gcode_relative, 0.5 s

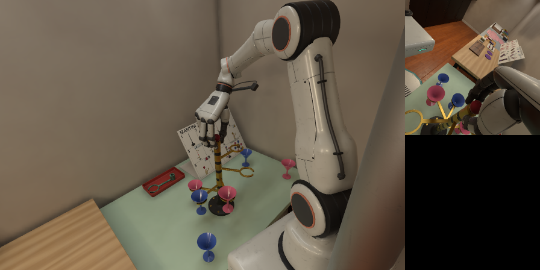R 517 -22 354, 0 0 -100, -25 97 0, 24, tips 22 45 176, 33 90 178, 9 91 177, -14 57 91, -30 56 82. Base. Camera -106 367 790, 78 -41 -48, -51 -86 -9

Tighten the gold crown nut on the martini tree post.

G91 G1 X-1.9 Y0.9 Z0.0 A-0.1 B-0.1 C-37.6 S9.1
M100 (thumb) -0.6 -1.8 0.5
M100 (ring) 0.2 0.8 -6.4
M100 (little) -0.3 2.0 -5.1
